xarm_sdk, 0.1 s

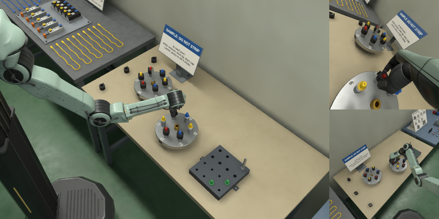R 693 125 985, 0 0 -100, 26 96 0, 15, tips 20 33 149, 20 80 150, 8 54 75, -13 52 67. Base. Camera 502 -1016 2328, 8 65 -75, 99 -13 0
arm.set_servo_cartesian([693.4, 125.3, 984.8, -180.0, 0.2, 164.8])
arm.set_gripper_position(110)
arm.move_thumb(19.8, 33.2, 148.5)
arm.move_index(20.2, 80.4, 149.6)
arm.move_middle(8.4, 53.8, 75.5)
arm.move_ring(-13.3, 52.0, 67.3)
base.move(0.0, 0.0, 0.0)

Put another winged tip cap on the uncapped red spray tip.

arm.set_servo_cartesian([693.8, 125.4, 983.6, -180.0, 0.2, 152.0])
arm.set_gripper_position(3)
arm.move_thumb(21.1, 43.5, 146.2)
arm.move_index(21.3, 70.0, 147.0)
arm.move_middle(8.4, 53.8, 76.3)
arm.move_ring(-13.3, 51.4, 67.5)
base.move(0.1, 0.0, 0.0)
